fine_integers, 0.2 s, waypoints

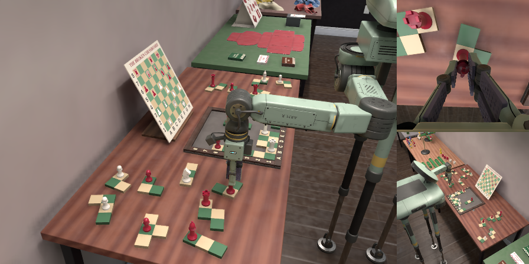R 586 427 69, 0 0 -100, -2 -100 0, 17. Base. Camera 512 1240 731, 19 -83 -53, -97 -22 1
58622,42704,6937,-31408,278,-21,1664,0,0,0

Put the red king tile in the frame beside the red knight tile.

58629,42710,8711,-31409,270,-31,10,-26,8,0
